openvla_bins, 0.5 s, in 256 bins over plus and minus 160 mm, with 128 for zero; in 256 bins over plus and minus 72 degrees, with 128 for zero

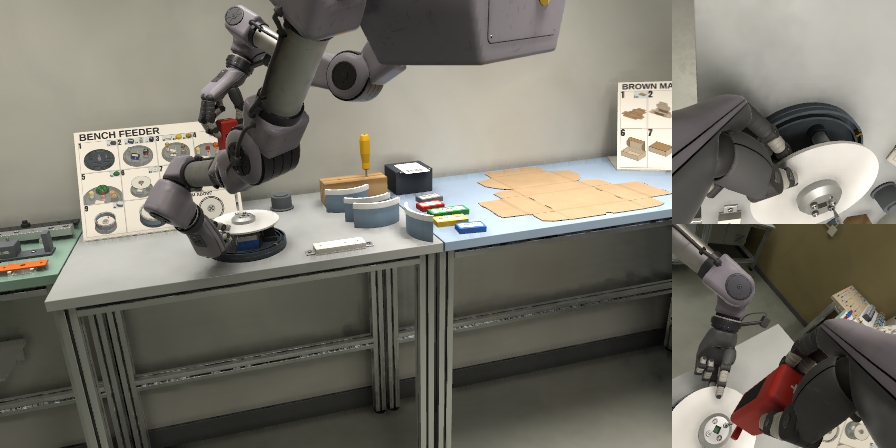R -252 -214 1276, 8 94 34, -83 25 -50, 35, tips 17 19 124, 22 69 126, 5 69 125, -12 43 55, -28 40 51. L -255 18 1289, 44 -21 87, 0 -97 -24, 0, tips 15 -40 124, 21 -54 125, 5 -53 125, -12 -43 55, -28 -40 51. Base. Camera 503, -6 -94 -34

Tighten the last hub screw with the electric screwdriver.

124 131 128 128 128 128 54 128 128 128 128 128 128 128 128 128 128 128 128 128 128 128 128 128 128 128 128 128 0 128 128 128 128 128 128 128 128 128 128 128 128 128 128 128 128 128 128
